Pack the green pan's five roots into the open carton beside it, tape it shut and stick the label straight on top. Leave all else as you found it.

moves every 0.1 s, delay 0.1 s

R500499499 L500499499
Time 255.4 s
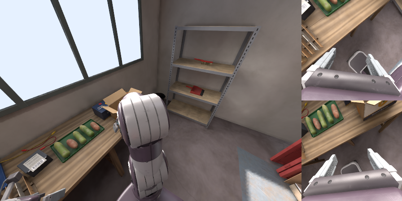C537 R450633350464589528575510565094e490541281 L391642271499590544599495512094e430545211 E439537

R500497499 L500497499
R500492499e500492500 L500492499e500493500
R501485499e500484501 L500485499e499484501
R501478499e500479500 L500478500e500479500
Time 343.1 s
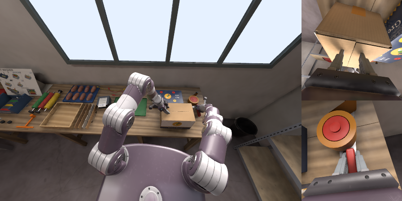C553 R615725393504581559600500493026e584636311 L532685358558582499502500600047e482579325 E508553

R499499500
hold
hold
R499489499
R499476499
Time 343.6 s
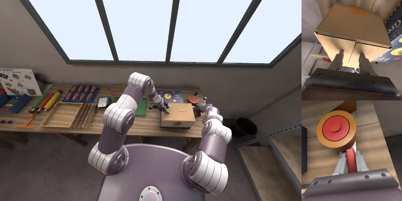C553 R615725393504581558600500493026e583636311 L532685358558582499502500600047e482579325 E508553

R500460501
R500450500502501501500 L499502499
R503443499503506503500
R507441498505512505500
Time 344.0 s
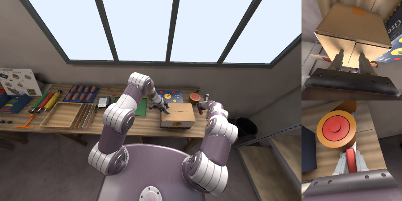C553 R615711392504581558600500493026e583622311 L532685358558582499502500600047e481579325 E508553

R510441497507519507500
R512441495508524508500
R514441494508526510500
R514442493509526511500
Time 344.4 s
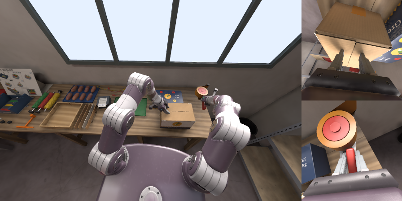C553 R619688391513577562594510468026e582600308 L531685358558582499502500600047e481579325 E508553

R513445491510525511500
R512447489510524512500
R512449488511524513500
R512452488511524513500
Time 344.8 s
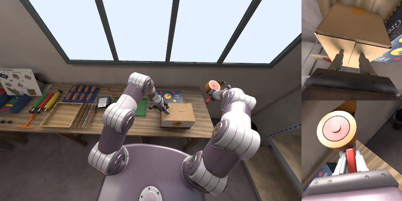C553 R625666386524573564572530438026e580582302 L531685358558581499502500600047e481579326 E508553

R511456487511523514500
R510459486511522514500
R509463486511522515500
R508467486511521516500
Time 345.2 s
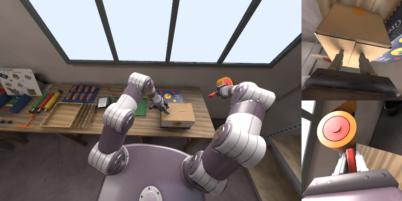C553 R629649381532569565539553424026e578568296 L531685358558582499502500600047e481579326 E508553

R507472486511520517500
R507476486511520518500
R506481487511519519500
R505484487510518520500
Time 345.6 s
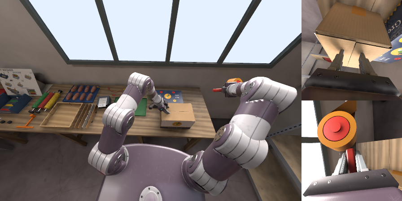C553 R632639374534569564499568427026e578558292 L531685358558582499502500600047e481579326 E508553

R503489488510517521500
R503493489510517521500
R503496490509516522500
R502498490508515522500
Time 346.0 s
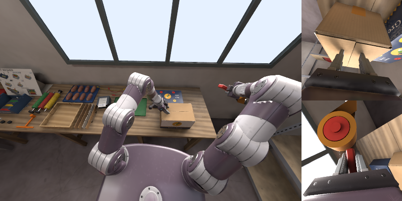C553 R634635369529570565459571442026e579554288 L531685358558582499502500600047e481579326 E508553

R500501491507514522500
R499504492507514523500
R499505493507513523500
R498506493506512524500
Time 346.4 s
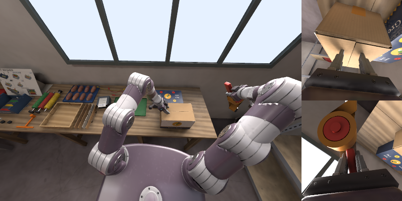C553 R634637365517572568425554462026e583554287 L531685358558582499502500600047e481579326 E508553

R497507494506512524500
R497508494505511524500
R497508494505510525500
R497507494505510526500
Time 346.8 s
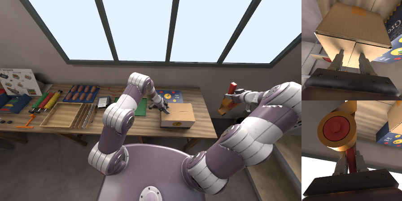C553 R633641363503569572405524480026e589558286 L531685358558582499502500600047e481579326 E508553

R497507494504510526500
R497506495504509526500
R497505495504508525500
R497505494503507524500
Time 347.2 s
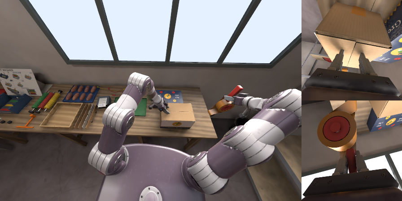C553 R633645361486562577401484495026e596564285 L531685358558582499502500600047e481579326 E508553

R497504495503506520500
R499501497502504514500
R499499498501502508500
hold
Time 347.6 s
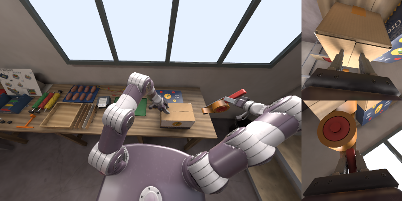C553 R632647359475553581411455502026e602570284 L531685358558582499502500600047e481579326 E508553

R498498499
hold
R498500499
R498509499500500503500
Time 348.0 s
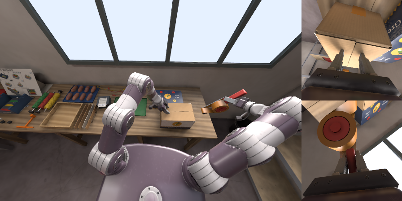C553 R632647359474552581412453502026e602571284 L531685358558582499502500600047e481579326 E508553

R496521498500500506500
R495533496499500508500
R494540496499500510500
R489536497499500510500
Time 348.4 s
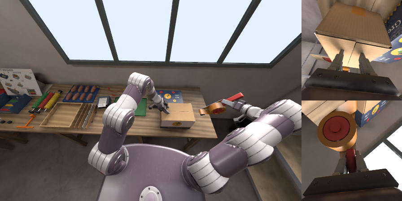C553 R631656358470551581415447502026e606578286 L531685358558582499502500600047e481579326 E508553

R485528498499501509500
R482515499500500506500
R482506499500500503500
R484500499
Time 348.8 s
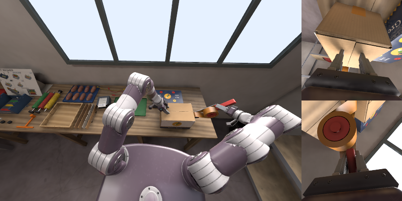C553 R626669358464547581423437503026e609588288 L531685358558582499502500600047e481579326 E508553

R485498499
R488498499
hold
hold
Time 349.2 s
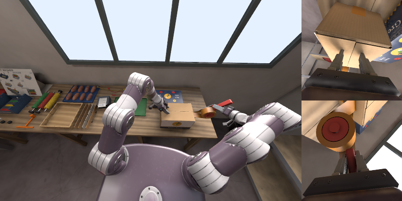C553 R621670358466548581421438504027e607585289 L531685358558582499502500600047e481579326 E508553

hold
R495490500
R493481500500500502500
R492475500500500500500
R491475500501499499500
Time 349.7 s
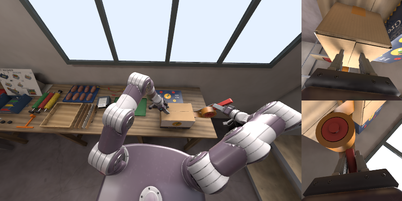C553 R620666358466549580421439504027e605582289 L531685358558582499502500600047e480579326 E508553

R491474500501499498500
R491473500500500496500
R491473500500500494500
R491474500500500491500
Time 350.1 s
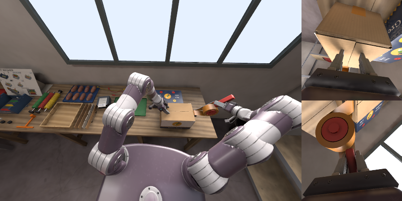C553 R618656358470551580417445504027e600572287 L531685358558582499502500600047e481579326 E508553

R486474500500500487500
R479473501500499483500
R470477501500499482500
R463483501500499482500
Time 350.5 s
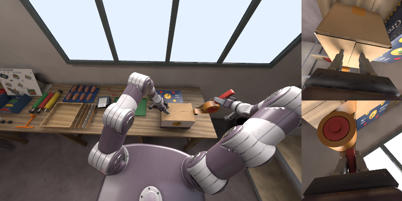C553 R613646358481557580407463504026e590559285 L531685358558581499502500600047e481579326 E508553

R461490501499499483500
R460493501499499483500
R453494502500499481500
R445496501499499480500
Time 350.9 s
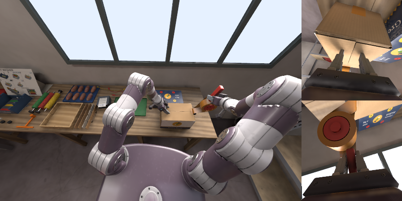C553 R598641359497560580401489504026e574549283 L532685358558581499502500600047e481579326 E508553

R450499500498499483500
R460501500499499487500
R466503501499500489500
R465504502499500489500
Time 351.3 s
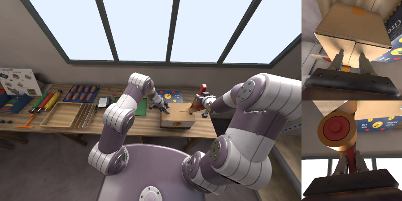C553 R578639360512560579401516504026e558545280 L532685358558581499502500600047e482579326 E508553

R454506503499499486500
R444508503499499483500 L499500499
R442510503499500484500 L496491499
R446510503500500487500 L491480499
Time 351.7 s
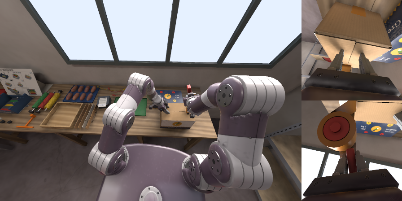C553 R560640360527556578408539503026e545546283 L532685358558581499502500600047e482579326 E508553

R451509503500499491500 L478471500
R455508502500499493500 L465469500
R457508502500499495500 L455471502500497500500
R459507503500499496500 L449476506500494500500
